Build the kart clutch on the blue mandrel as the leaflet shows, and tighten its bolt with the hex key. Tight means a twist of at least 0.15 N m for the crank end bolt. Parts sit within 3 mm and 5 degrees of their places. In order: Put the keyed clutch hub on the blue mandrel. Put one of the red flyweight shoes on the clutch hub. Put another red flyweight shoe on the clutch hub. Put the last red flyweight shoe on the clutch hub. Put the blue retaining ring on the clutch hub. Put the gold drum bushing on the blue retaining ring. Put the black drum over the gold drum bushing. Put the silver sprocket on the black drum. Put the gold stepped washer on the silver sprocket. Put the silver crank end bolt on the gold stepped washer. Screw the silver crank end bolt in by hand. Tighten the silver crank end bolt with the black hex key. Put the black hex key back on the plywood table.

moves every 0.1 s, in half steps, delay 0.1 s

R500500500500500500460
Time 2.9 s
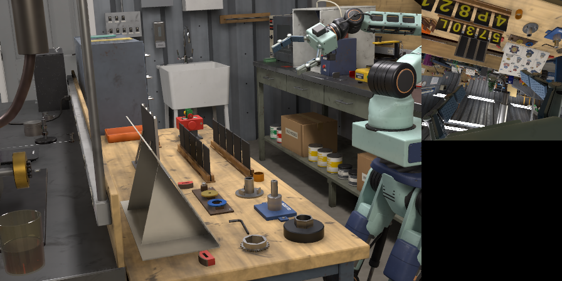C514 R558552709413542473544543421138e704537711

R496502500506498498460
R490506498516494496460
R482510498532488495460
R476514497546484493460
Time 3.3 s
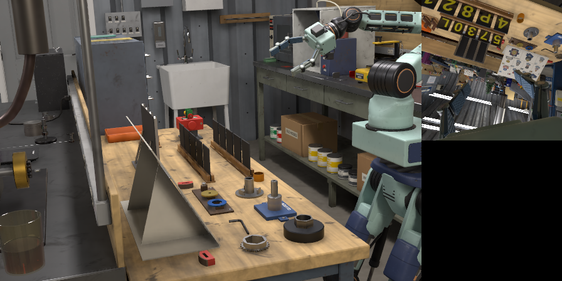C514 R556553709415546474548549427108e703535712

R470516495554478491460
R466516493562474490474e452432511
R464516493566472490500e446424501
R466516493564472490500
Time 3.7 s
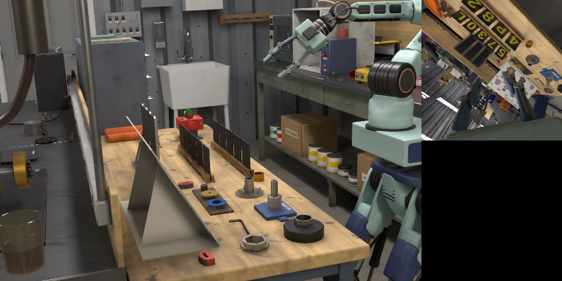C514 R550557708422560483562570464060e693523716

R466514493564472488500
R466512493562472488500
R466510491564470488500
R468510491562470488500
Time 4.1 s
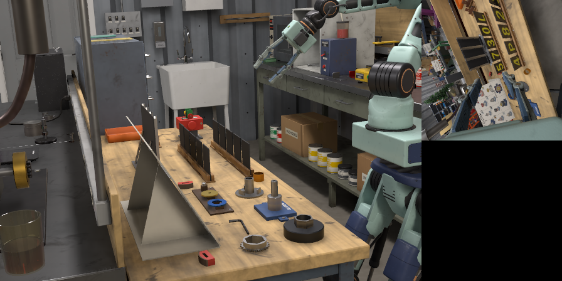C514 R543560707429571497570571508060e680507714

R466510489562468486500e437430460
R464510489564468486500e433430452
R464508489564468484500e431436446
R464508487562468484500e429442440
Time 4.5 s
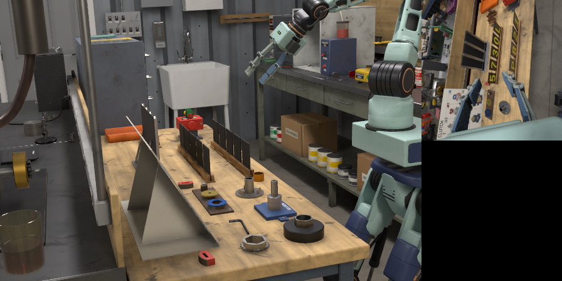C514 R535562705436574519567543560060e666493706

R464510485562470484500e428448434
R464512483560470482500e428454430
R464514481560468482500e426460426
R462514481560468482500e424466422
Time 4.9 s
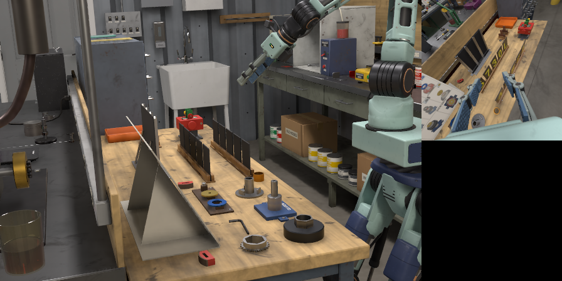C514 R528564702439570536555505584060e650481692

R463516479560468482500
R461518477561468480500
R459522475563468480500
R457528471563468480500
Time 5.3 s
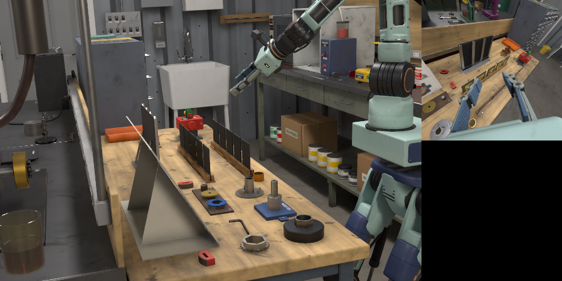C514 R518568697437557553526451583060e633475673

R457534467559466477500
R457540463557462475500
R455548455555458475500
R455556443551454477500
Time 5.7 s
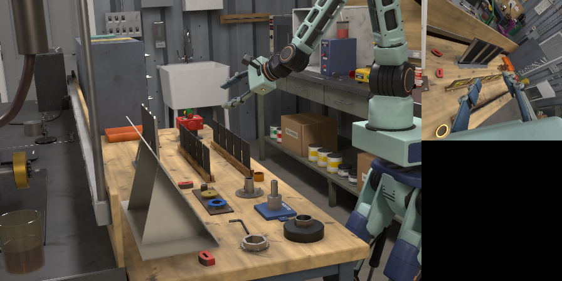C514 R508576689430543557495417555060e614477650

R460564431543450475500
R468572421533446473500
R482580418521446471500
R498590414511448466500
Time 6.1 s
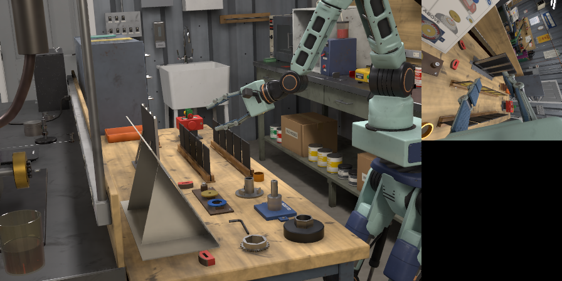C514 R500591673419542541463409520060e600485635

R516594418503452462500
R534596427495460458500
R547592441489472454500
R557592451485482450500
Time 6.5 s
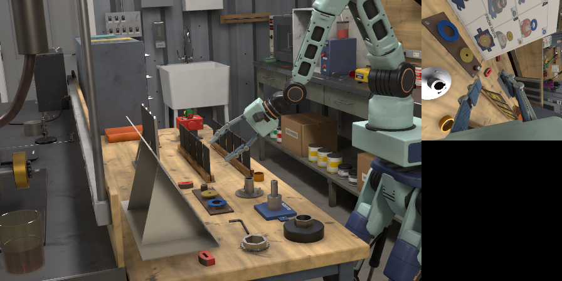C514 R505613656425565515435424501060e594488635

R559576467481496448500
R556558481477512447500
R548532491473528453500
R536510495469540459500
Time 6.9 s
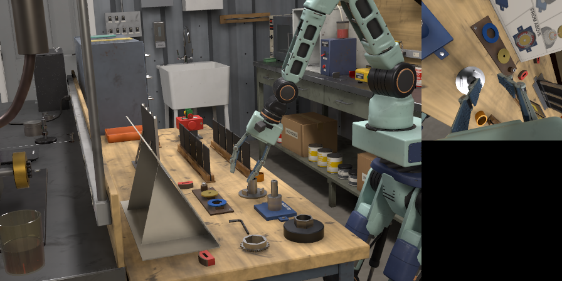C514 R517628650455589505412455512058e589488643

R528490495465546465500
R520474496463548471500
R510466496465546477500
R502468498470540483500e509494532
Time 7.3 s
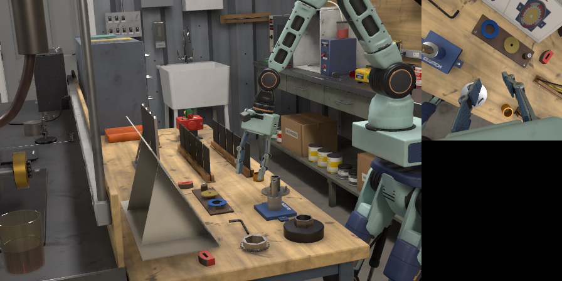C514 R523627649476597494413481546060e588486656

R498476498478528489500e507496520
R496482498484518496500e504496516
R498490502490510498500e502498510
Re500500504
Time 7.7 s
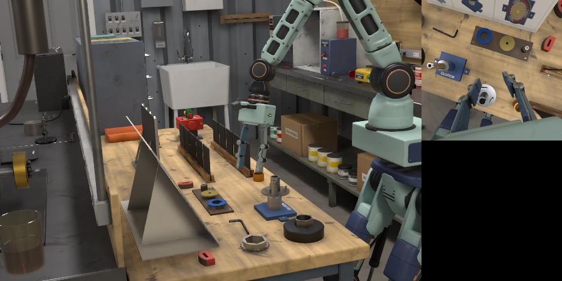C514 R523621649482597481426499567060e590485661

hold
hold
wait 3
R516500502504500498500
R534500505506502496500
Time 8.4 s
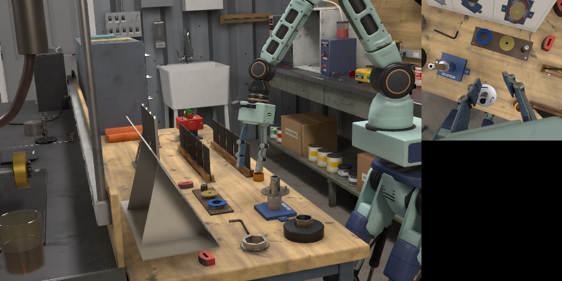C514 R523621649483597481426500567060e590485662

R552500507508502492500
R564500510510500490500
R564502510510500490500
R554504507508500492500
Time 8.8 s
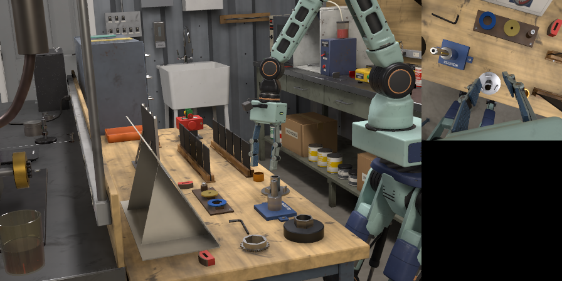C514 R535621651488598487426500568060e596482659

R536506505506500494500
R518508502
R508506502
R502504502500500498500
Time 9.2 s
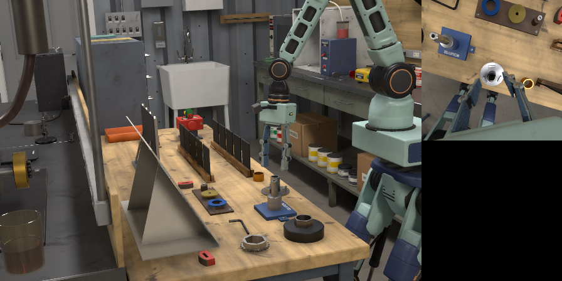C514 R542622652491599491427499568060e599481658

R500500500
hold
hold
hold
hold
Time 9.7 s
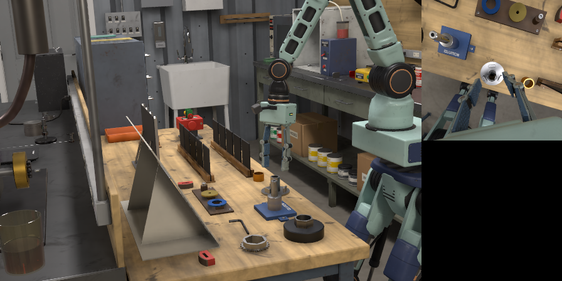C514 R542622652492599491427500568060e599481657

R500518500
R500536498
R500542498
R500540498
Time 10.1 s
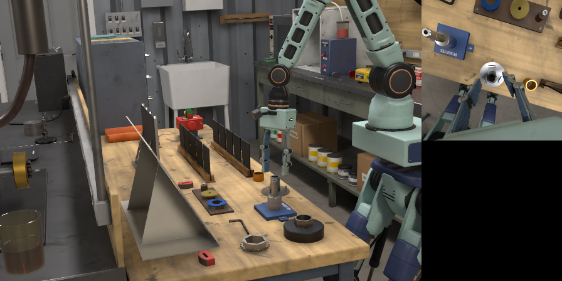C514 R542628652492599491427500568060e595483657

R502534500
R500526500
R500514500
hold
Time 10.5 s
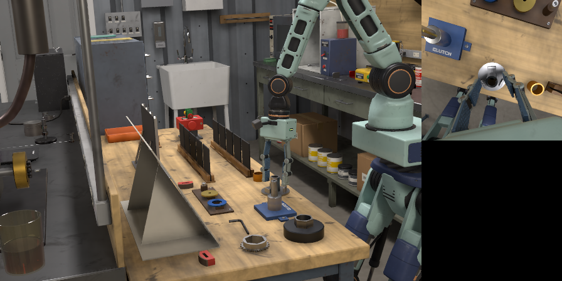C514 R542634652492599491427500568060e588486658

hold
R500498500500500500460
R500500500500500500460
R500500500500500500460
hold
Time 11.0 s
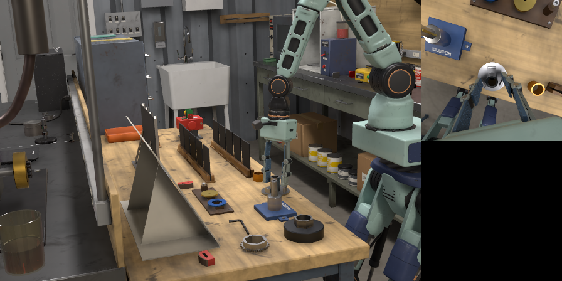C514 R542634652492599491427500568048e588486658

hold
hold
hold
hold
R500480500500502500500
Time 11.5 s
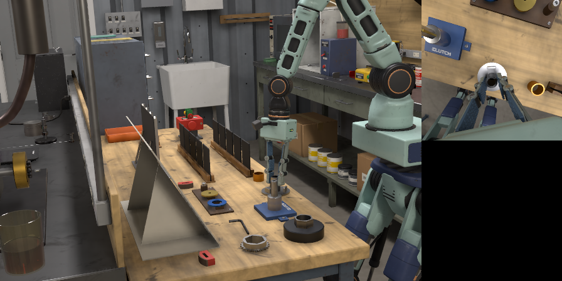C514 R542634652492599491427500568029e588486658

R500458500500506500500
R500430500500510500500
R498410498500514500500
R492404482500524500500
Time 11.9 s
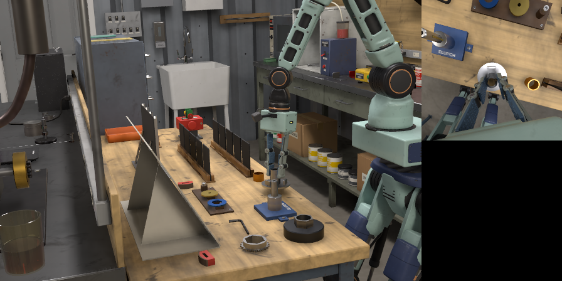C514 R543628652492599491429500570028e596482657

R487412462500534500500
R480436435502544500500
R472458413500554500500
R468474401500556500500
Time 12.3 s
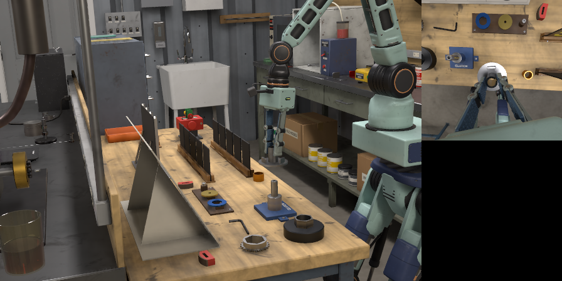C514 R540608644490599494449500586029e610477655

R470482403498556502500
R474486415498552502500
R478492431498544502500
R487506460498528500500
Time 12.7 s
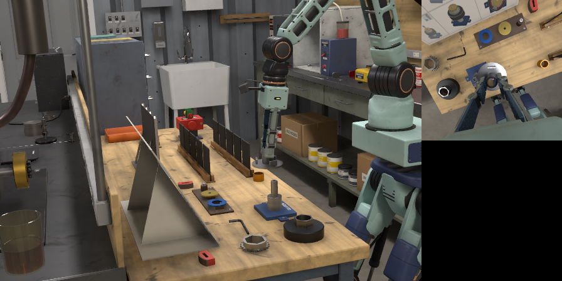C514 R534604623488599499488499599028e607480646

R496516486498512500500
R500510498498504502500
hold
R502498500500500500500
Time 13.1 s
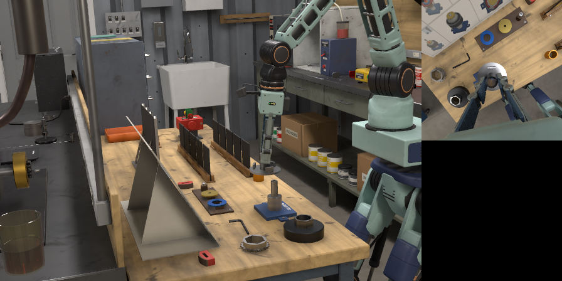C514 R532606618488599500502500600029e605481642

R500498502
hold
hold
hold
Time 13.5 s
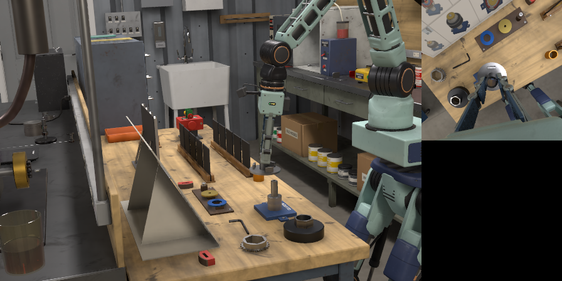C514 R532606618488599500502500600029e605481642

R508502486
R517508472500500498500
R521510465
R521510465500500498500
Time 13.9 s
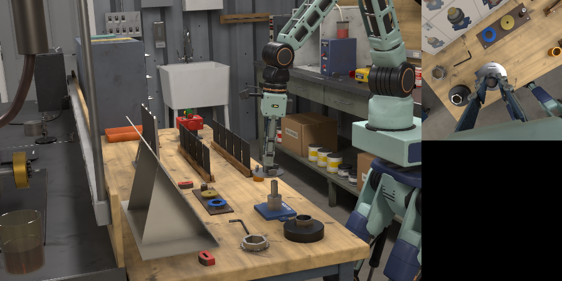C514 R534607615489599500502500600029e605482640

R515512478
R506516490498500498500
R502518496
R500518500
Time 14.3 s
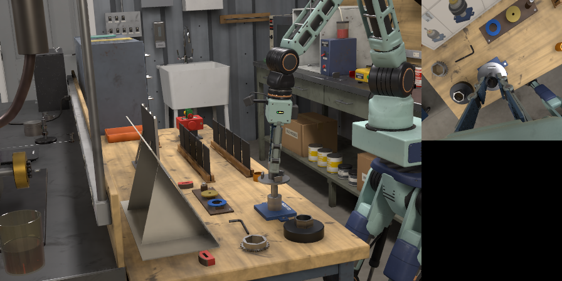C514 R537611610490600500502500600029e604483638

R502518500
R500516500
R500514500
R500514500
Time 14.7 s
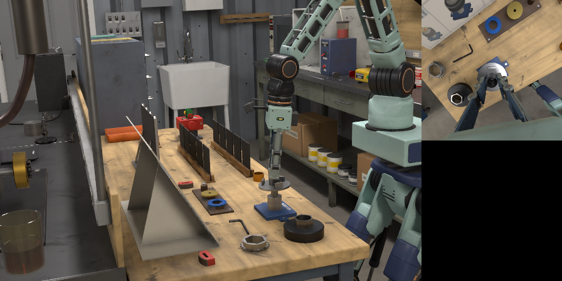C514 R537615610490600500502500600028e602484636

R500508500
hold
hold
R500508500
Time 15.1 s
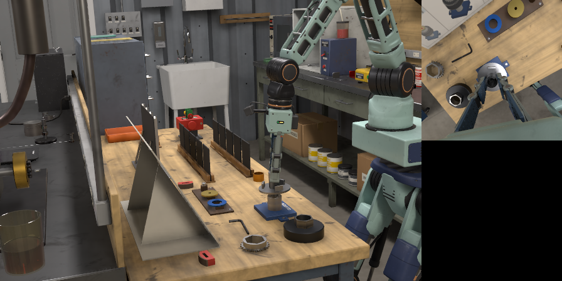C514 R537617610490600500502500600028e600485635

R500520500
R500522500
R498520500500500500513
R498512500
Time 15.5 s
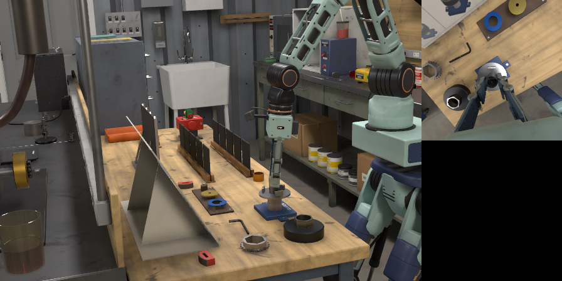C514 R537621610490600500502500600028e599486634

hold
hold
hold
hold
R502482500
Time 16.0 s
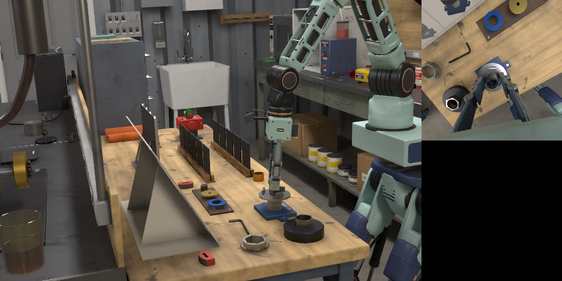C514 R537622610490599500502500600042e597487633

R500462498500500500520
R494446486500498502500
R487446468500496504500
R476468439500492506500
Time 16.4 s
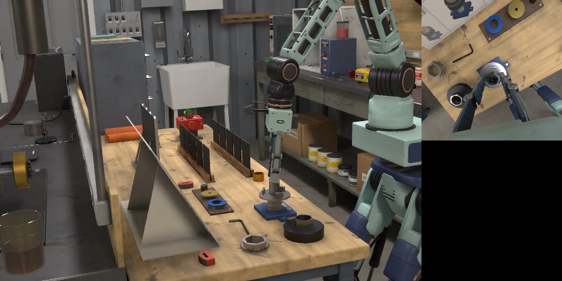C514 R536615608489599500501501600047e601484635

R466496417502488508500
R460510405500486510500
R460510405498484510500
R458510407498484512500
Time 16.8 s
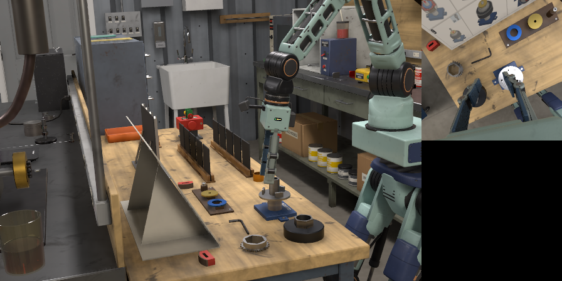C514 R530612592484599499493500600062e600488628

R454512409498486512500
R450514411498486512500
R446516415498484512500
R442518417496484512500
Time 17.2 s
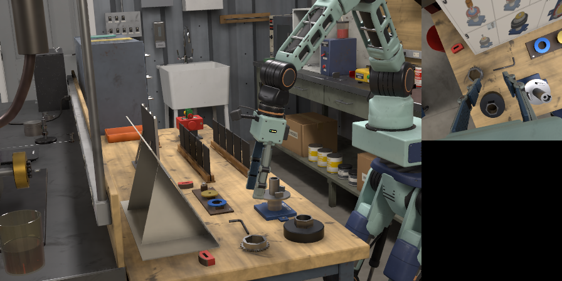C514 R522614574477597496484500599062e595496617

R440518420496486512500
R436518422496486512500
R432520422496486512500
R430520426494486512500
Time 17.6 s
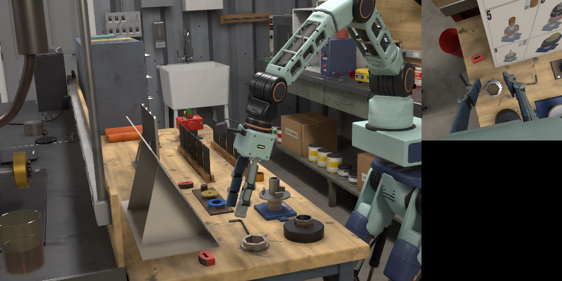C514 R507618553470595491471500596062e587509608

R434522432494486510500
R453534451496488510500
R473546471496490508500
R486540488496494506500
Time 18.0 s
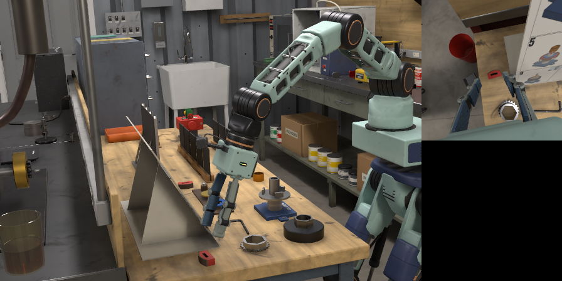C514 R494624539465593486462500592062e579524602

R494528500
R500514502
R500504500
hold
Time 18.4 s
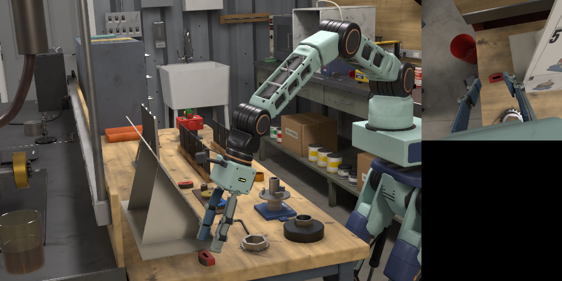C514 R493631537463591483459500591062e578528601

hold
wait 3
R496508506
R494516512
R494522512
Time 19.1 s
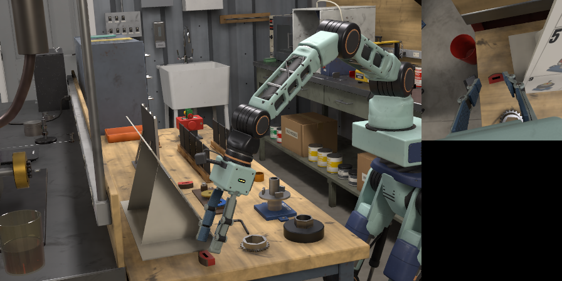C514 R492632538463591483460500591062e578528601

R498522504500502500500
R500522500
R500522500
R500520502
